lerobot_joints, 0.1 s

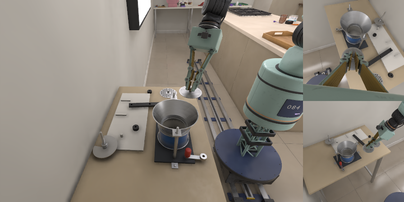R joints 87 26 138 93 25 32, 208 -579 159, 44 -24 -86, -47 -88 0, 11. Torso joints 151. Camera 810 -715 527, -80 -6 -60, -6 100 -2
{"j1.pos": 86.7, "j2.pos": 26.2, "j3.pos": 138.1, "j4.pos": 93.1, "j5.pos": 25.4, "j6.pos": 32.0, "grip.pos": 6, "t1.pos": 150.9}

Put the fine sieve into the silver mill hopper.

{"j1.pos": 84.5, "j2.pos": 21.9, "j3.pos": 135.9, "j4.pos": 83.1, "j5.pos": 24.6, "j6.pos": 47.0, "grip.pos": 0, "t1.pos": 150.8}
